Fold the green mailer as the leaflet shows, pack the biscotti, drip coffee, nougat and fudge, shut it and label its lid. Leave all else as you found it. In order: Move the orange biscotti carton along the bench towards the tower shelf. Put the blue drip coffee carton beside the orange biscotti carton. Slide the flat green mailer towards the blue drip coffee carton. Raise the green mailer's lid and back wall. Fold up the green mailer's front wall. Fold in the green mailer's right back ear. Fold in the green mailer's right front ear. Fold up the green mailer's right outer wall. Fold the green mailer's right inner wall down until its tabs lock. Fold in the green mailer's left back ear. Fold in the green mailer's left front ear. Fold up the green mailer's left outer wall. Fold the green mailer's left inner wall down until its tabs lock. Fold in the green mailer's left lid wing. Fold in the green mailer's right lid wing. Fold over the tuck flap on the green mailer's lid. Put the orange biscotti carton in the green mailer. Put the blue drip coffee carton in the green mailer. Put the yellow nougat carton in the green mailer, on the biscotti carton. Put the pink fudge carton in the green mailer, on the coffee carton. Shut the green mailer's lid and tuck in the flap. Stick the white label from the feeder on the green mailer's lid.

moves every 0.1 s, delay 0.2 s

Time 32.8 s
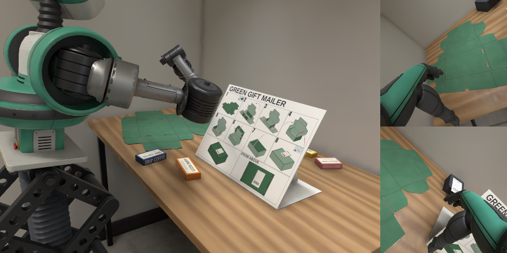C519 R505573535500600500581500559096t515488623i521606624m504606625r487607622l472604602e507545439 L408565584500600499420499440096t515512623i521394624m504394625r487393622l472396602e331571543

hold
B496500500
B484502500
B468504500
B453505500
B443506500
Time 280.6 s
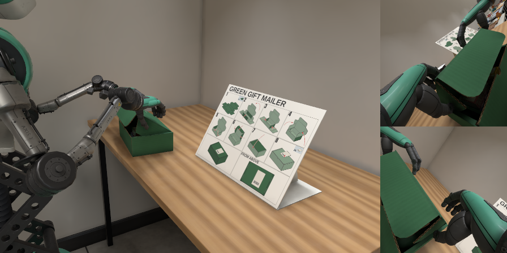C519 R464582524518591536546460579057t513512624i522586625m504581625r487577621l473579609e419585416 L440590573554582481423558529052t514486625i521417626m504421626r488425622l473423609e324589560

R470490506488517509500t501491500i499506500r500510500
R475501519493513506500i500501500
R481509529496510504500
R484511531497508503500i500499500e504492529
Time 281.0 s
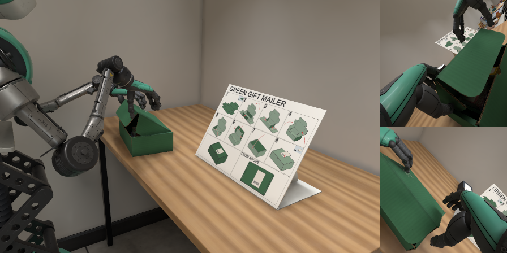C519 R455574523510599510571486569084t514498624i521598625m504596625r487596622l473596606e425582434 L440590573554582481423558529052t514486625i521417626m504421626r488425622l473423609e324589560

R490514526496506504500e510487519
R499517518496504504500e513486509
R504514510498502503500e508491503 L500500500
hold
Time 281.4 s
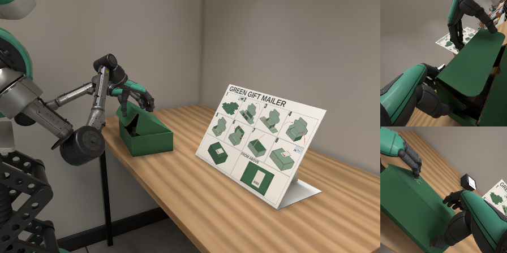C519 R448579534505600504580494560085t515497624i521597625m504597625r487597622l473598606e427579446 L440590573554582480423558529052t514486625i521417626m504421626r488425622l473423609e324589560

R500501500500500501500
Rt501501500
R500500500
hold
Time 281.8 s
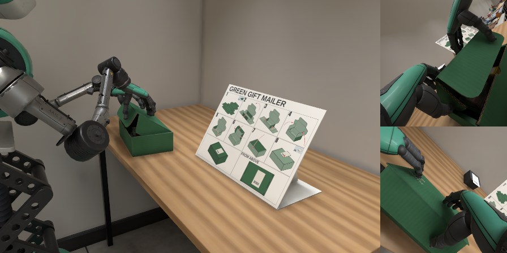C519 R449582537502600501581498559086t514496624i521597625m504597625r487597622l473598606e429577447 L440590573554582480423558529052t514486625i521417626m504421626r488425622l473423609e324589560

R500501500501500499500t500501500i500496500m500496500r500496500l500497501 L500498500
R501502501503500497500i500490500m500491500r500491500l500492503 L499491502
R502504501504500494500t500504501i500499500m500500499r500495500l500496502 L498485504
R503504500505500493500t501510502i500500501m500502500 L497481505t501500500m500499500r500497500l500497500
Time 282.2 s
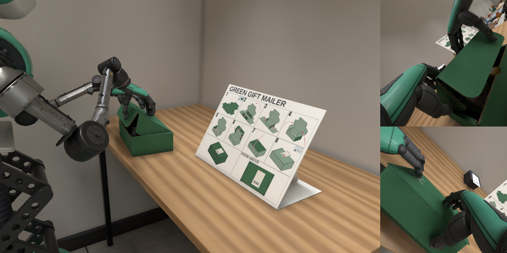C519 R449582537502600502581497559083t515496624i521595625m504595625r487595622l473596607e429577447 L440590573554582480423557529052t514487625i521418626m504421626r488425622l473423609e324589560

R502504499505500493500t501513501i500499500m500501500 L497480505t500504500i500497500m500495500r500490500l500493500
R502503500504500494500t500510500i500496500r500498500l500497501 L496480504
R502502500 L497488503
R501501500501500498500t500505500i500497500m500498500r500496500l500497501 L499496501l500498500
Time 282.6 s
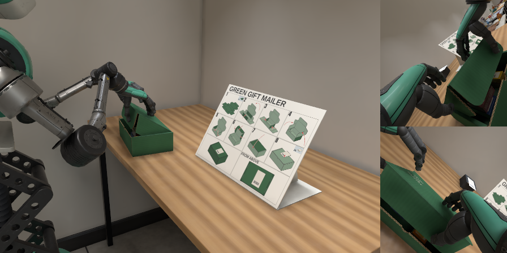C519 R450584537510599508580487558076t515502625i521593626m504594625r487591622l473593608e428579443 L439583575554582480423558529053t515487625i521419626m504419626r488421622l472420609e325588562

Rt501505500i500496500m500497500r500496500l500497500 Ll500498500
Rt501506500m500497500 Ll500498500
R500500500i500496500m500497500r500497500l500498500 Ll500498500
Rt500506500i500496500m500497500l500498500 L499497501l500499500
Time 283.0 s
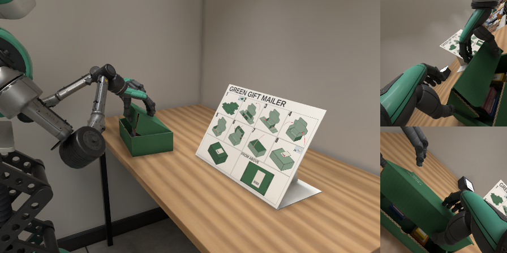C519 R451584537514599510580483558068t515507625i521589625m504590625r487586622l473588609e427579441 L438580575554582480423557529059t515490625i521416626m504416626r488415622l472414609e325587564

Ri500495500m500497500r500498500 L498492502
R500501500502500498500t501506500r500498500l500498500 L494485502499501500500
R500504499504500494500i500494500m500498500r500498500l500498500 L490480503
R499510498506500491500t501506500m500498500r500498500 L488476503
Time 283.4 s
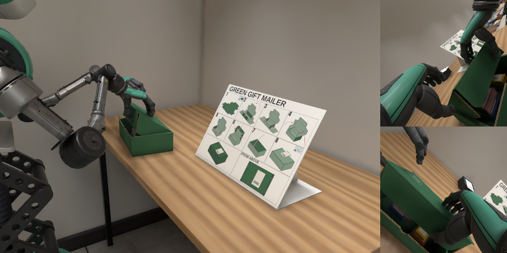C519 R451584537514599510580483558064t514509625i521588625m504587625r487584622l473585609e427579441 L438578576554582480424558529059t515490625i521416626m504416626r488415622l472413609e325587564

R496516497508500488500i500494500m500498500r500497500l500498500 L487474503
R495519496509500487500t500506500m500498500l500498500 L487475503
R494518495509500487500i499495500m500498500r500498500l500498500 L487475504
R495514496506500491500m500498500 L491481503500500501500
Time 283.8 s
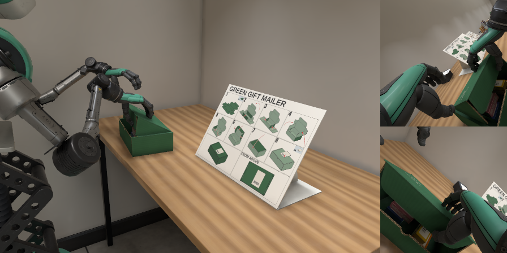C519 R450588537527594520576467555059t515511625i521586625m504585625r487581622l473583609e425582435 L433569577554582479424558529059t515490625i521416626m504416626r488415622l472413609e324584567

R498508498503500496500r500499500 L496491501
Rt500502499i500496500
R500502499t500500499m500499500 L500500500
Ri500497500
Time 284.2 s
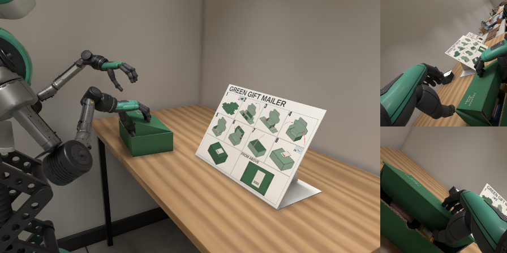C519 R449591536536589527572455552057t515513625i521585625m504585625r488580622l473581609e422584428 L430562578553582479423557529059t515490625i521416626m504416626r488415622l472413609e323582570

Rt499500500
Ri500497500
hold
Rt500501500
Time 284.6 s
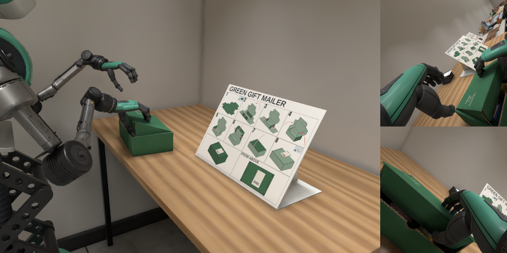C519 R449591536536589527572455552060t515510624i521586625m504585625r488580622l473581609e422585428 L430562578553582479423557529059t515490625i521416626m504416626r488415622l472413609e323582570

R500500499497500504500i500498500m500499500r500501500
R496496499489501514500t500501500i500499500m500499500r500501500
R493493499484501523500t499500500i500501500m500501500l500501500e509493533
R492495499484500523500t500499500i500501500r500501500l500502500e509492532
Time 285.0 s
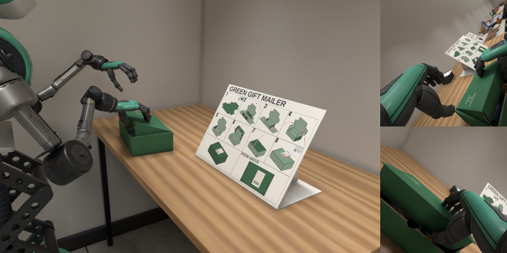C519 R449591536533591525574459554062t515509624i521587625m504586625r487580622l473581609e422584428 L430562578553582479423557529059t515490625i521416626m504416626r488415622l472413609e323582570

R493499498488499518500t500498500i500502500m501500500r500502500l500503500
R494503498491500512500t500497500i500502500m501500500r500503500l500503500
R495505497493500509500t500492500i500506500m500504500r500510500l500509499
R495507497495500506500t500488500i500510500m500509500r500515500l500514496
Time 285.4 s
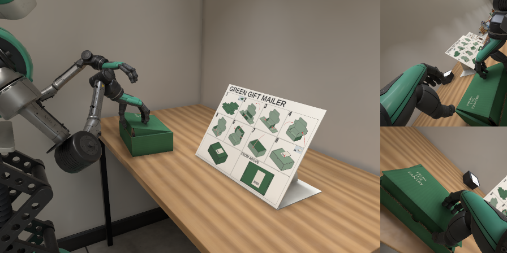C519 R445590534506600505581492558067t515508624i521589625m504591625r487582622l473584609e425582440 L430563578553582479423557529059t515490625i521416626m504416626r488415622l472413609e323582570

R495510497497500505500t500489500m500511500r500514500l500512496
R496514497m499510500r500509500
R497514498
R499509499m500505499
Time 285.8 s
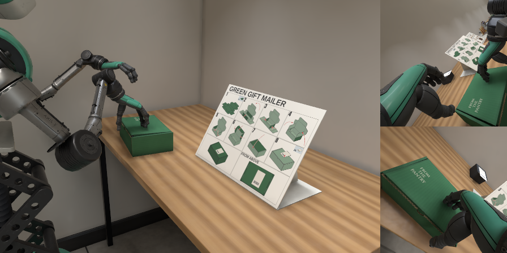C519 R442593533498600499581502559089t515496624i521599625m504600625r487597622l472598606e424582442 L429562578553582479423557529059t515490625i521416626m504416626r488415622l472413609e323582570

Rm500504500
R501507500
Rm500502501
Rt500502500i500498500m500499501l500501500 Lm500501500r500501500l500502500
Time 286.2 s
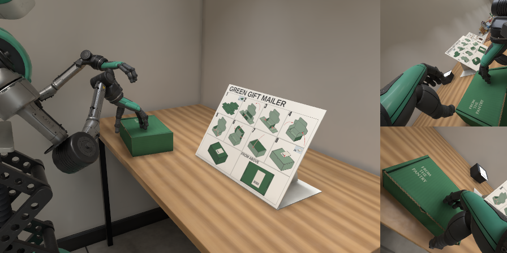C519 R442595533499600500581500559092t515494624i521599625m504603624r487600622l472599605e423583441 L429562578554582479423557529059t515490625i521416626m504416626r488415622l472413609e323582570

R501504500t500506500i500494500m501493501r500496500l500498501 Lt501497500i500501500r500502500
R502501500i500494500l500497502 Lt501500500i500499500r500501500
R501499500t500505500i500494500m501493501r500496500l500496502 Lt500496500i500501500m500501500r500501500
R500497499t500505500i500494500m500493501r500496500l500496502 Lt500489499i500506499m500504499
R501485497t500505500i500494500m500493501r500496500 Lt500499500i500502500m500501500
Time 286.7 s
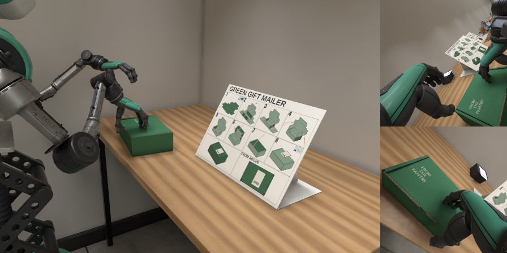C519 R442595533499600500581501559084t515499624i521594625m504602624r487597622l472597606e423583441 L430563578553582479423557529057t515489625i521416626m504417626r488416622l472415609e323582570

R505469495500498499500t500505500i500494500m500494500r500496500l500496502 Lt500503500
R514465484500495497500t500505500i500494500m500495500r500496500l500496501
R525473468500490494500t500505500i500494500m500495500r500496500l500495501
R533481456500487493500t500505500i500494500m500495500r500496500l500496500
